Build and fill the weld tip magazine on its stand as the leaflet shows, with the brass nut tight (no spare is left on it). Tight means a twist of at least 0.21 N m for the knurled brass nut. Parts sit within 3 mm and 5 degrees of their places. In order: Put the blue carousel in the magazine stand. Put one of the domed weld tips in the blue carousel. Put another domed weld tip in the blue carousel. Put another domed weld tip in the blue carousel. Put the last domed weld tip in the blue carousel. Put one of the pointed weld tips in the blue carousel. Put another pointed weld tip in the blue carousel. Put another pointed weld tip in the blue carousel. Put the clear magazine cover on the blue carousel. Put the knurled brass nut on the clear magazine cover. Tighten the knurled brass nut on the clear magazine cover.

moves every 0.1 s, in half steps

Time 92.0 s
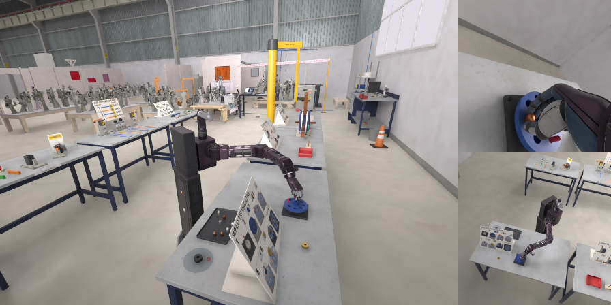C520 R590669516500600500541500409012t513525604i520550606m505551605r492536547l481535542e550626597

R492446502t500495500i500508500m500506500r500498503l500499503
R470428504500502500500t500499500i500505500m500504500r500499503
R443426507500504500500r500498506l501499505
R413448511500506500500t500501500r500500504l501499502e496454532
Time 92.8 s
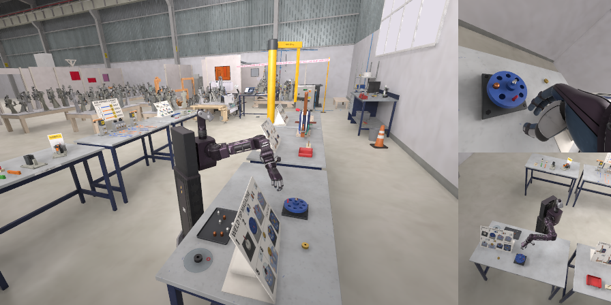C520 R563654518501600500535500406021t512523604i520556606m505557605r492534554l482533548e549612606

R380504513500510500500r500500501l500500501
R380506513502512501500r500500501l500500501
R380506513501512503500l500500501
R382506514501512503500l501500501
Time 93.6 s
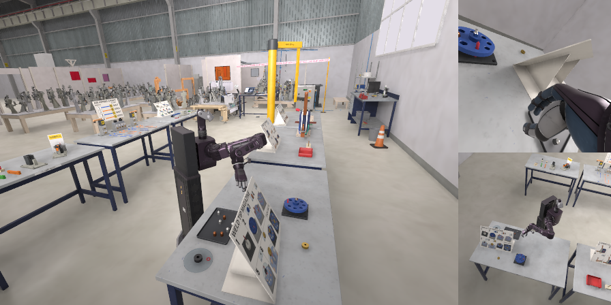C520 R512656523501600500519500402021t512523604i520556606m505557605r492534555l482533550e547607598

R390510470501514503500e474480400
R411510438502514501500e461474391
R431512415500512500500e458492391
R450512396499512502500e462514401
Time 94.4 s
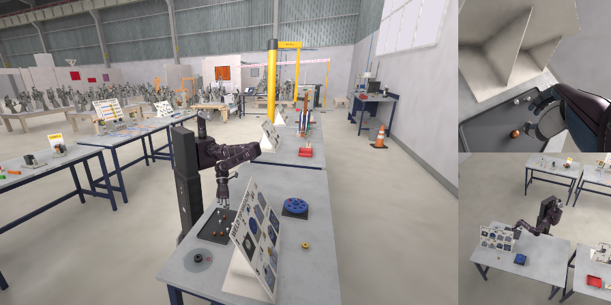C520 R490661486500600502503501400021t512523604i520556606m505557605r492534555l482533550e533609559

R476512388497510501500
R475518390496508500500
R479524399496508500500
R486536428
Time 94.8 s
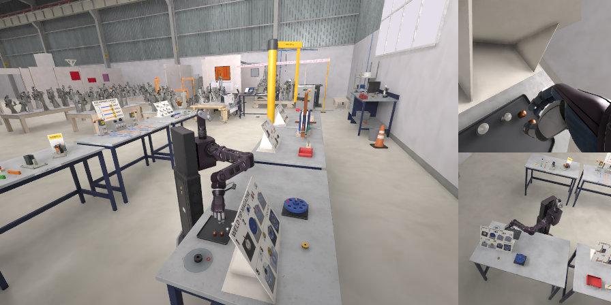C520 R484666465500600501497501400021t512523604i520556606m505557605r492534555l482533550e521620544

R493542459
R500528484
R502510497498500499500
hold
hold
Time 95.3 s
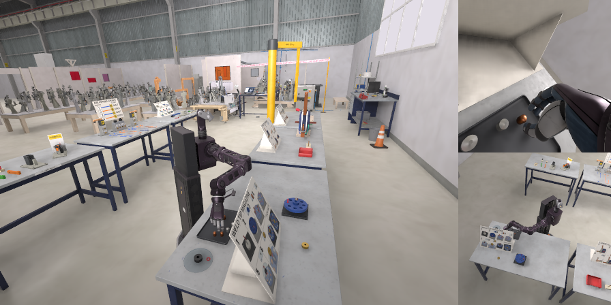C520 R484671461500600500497500400021t512523604i520556606m505557605r492534555l482533550e517624541

hold
hold
R503496504
R504496505
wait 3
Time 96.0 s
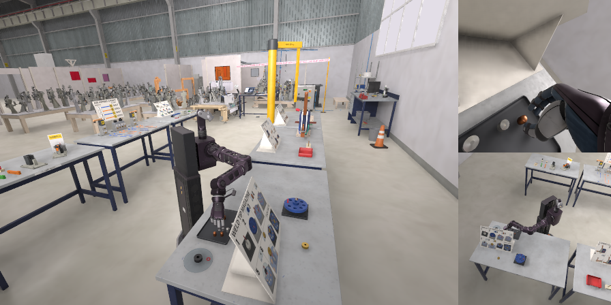C520 R484671461500600500497500400021t512523604i520556606m505557605r492534555l482533550e517624541

R499516497t500498500i500502500m500502500
R498534495
R498540495
R498530499
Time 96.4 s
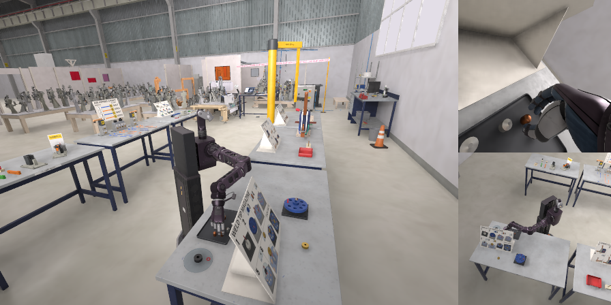C520 R484675460500600500497500400024t512521604i520558606m505558605r492534555l482533550e516625540

R501516503
R501504503
hold
hold
Rt500505500i499494500m500495500
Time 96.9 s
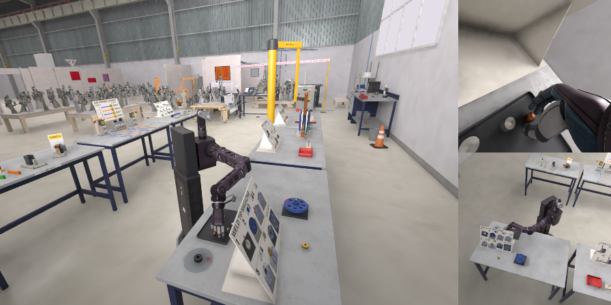C520 R484678460500600500497500400025t512521604i520558606m505559605r492534555l482533550e516625540

hold
Ri500494500m500495500
Rt500503500i500494500m500495500
Rt500503500i500494500m500495500
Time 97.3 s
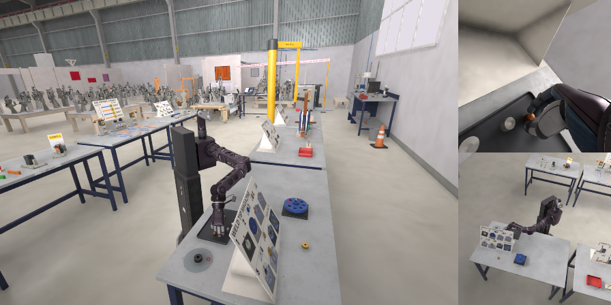C520 R484678460500600500497500400014t512525604i520552606m505553605r492534555l482533550e516625540

Rt500504500m500495500
Rt500499500i500499499m500495500
Rt501502500i500496499m500499500
Rt501507498i499494498m500498498
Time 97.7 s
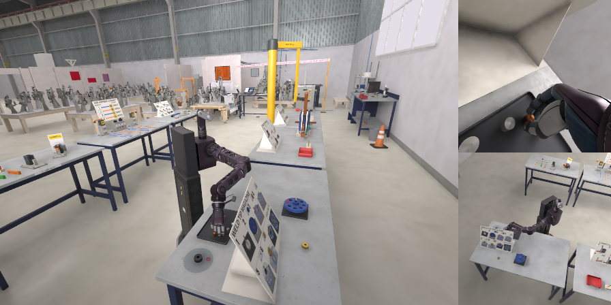C520 R484678460500600500497500400011t512525605i521548606m505548606r492534555l482533550e516625540

Rt501512497i499494498m500498498r500500497l500500498
R501484503t501511497m500497498
R502460505i499494498l500500498
R504436521m500496498r500500498l500500498
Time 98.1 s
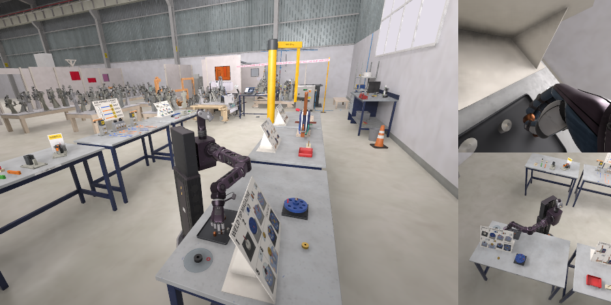C520 R484675460500600500497500400009t512527604i521548606m505548605r492534552l482533548e516625540

R511424550r500500498
R518430579500498500500t502510497r500500498l500500498
R525452602500496500500t502512497i498493498r500500498
R528474614t502513496m500495498r500500498l500501498
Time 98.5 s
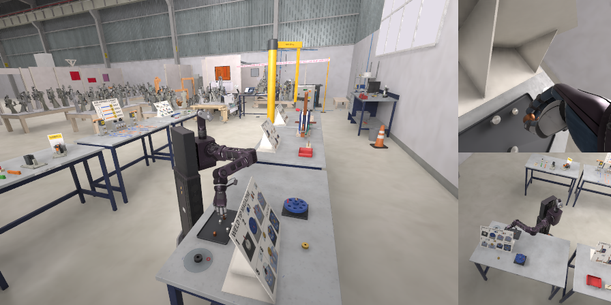C520 R488662476501600499498499400008t512527604i521547606m505548605r492534550l482533545e526616549

R528484621502496501500i497492497r500500498
R527486623502496501500
R528486621502496501500r499501499l500501499
R529488620503496499500
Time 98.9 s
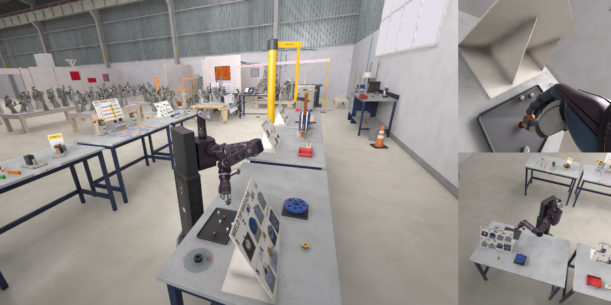C520 R493659500500600499501499400008t512527604i520548606m505549605r492535548l482535543e537607566

R533488617503494499500
R548488607502494501500
R572486589502494501500r500501499
R594488557
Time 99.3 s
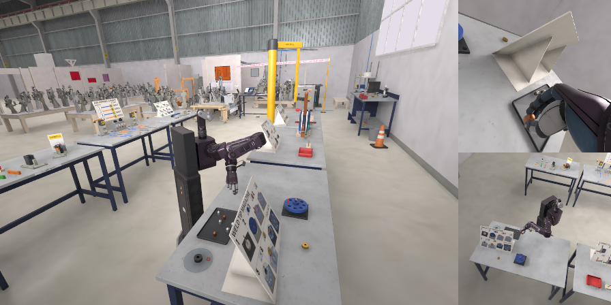C520 R502657518500600499504499400008t512527604i520548606m505549605r491535548l482535543e544603588

R608490520503496499500
R614494489502494501500
R616494473500494500500
R615494471500494500500
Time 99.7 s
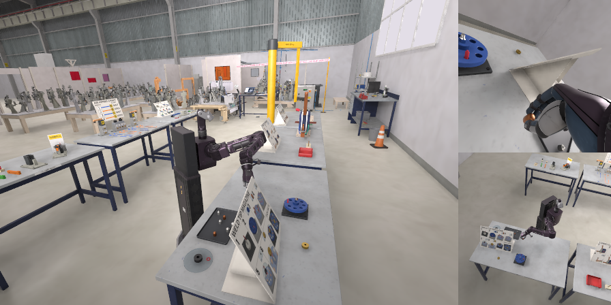C520 R528655517500600500508500400008t512527604i520548606m505549605r491536547l482535543e547604602

R615492471501494498500
R616492469
R614494468499496497500
R614494468499494497500
